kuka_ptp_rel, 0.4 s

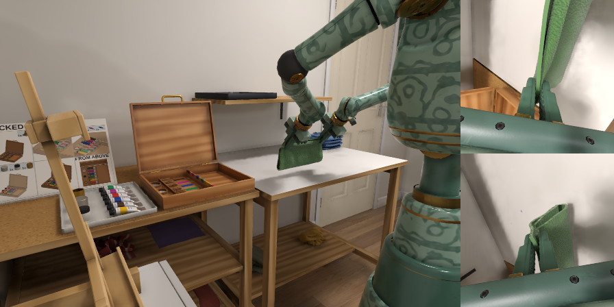R joints 53 21 -91 80 32 -70 14, 533 -98 158, 65 -1 -76, -76 0 -65, 8. L joints 60 25 -102 83 34 -65 19, 529 123 155, 64 0 -77, -77 1 -64, 8. Torso joints 533. Base. Camera -347 945 397, 83 -51 -23, -53 -85 0

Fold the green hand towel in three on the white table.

R: PTP_REL {A1 -0.77, A2 -0.56, A3 -0.30, A4 -1.48, A5 -1.32, A6 1.26, A7 0.18}
R: GRIP(6.5)
L: PTP_REL {A1 -1.06, A2 -0.46, A3 -0.15, A4 -1.21, A5 -1.42, A6 0.87, A7 0.39}
L: GRIP(6.6)
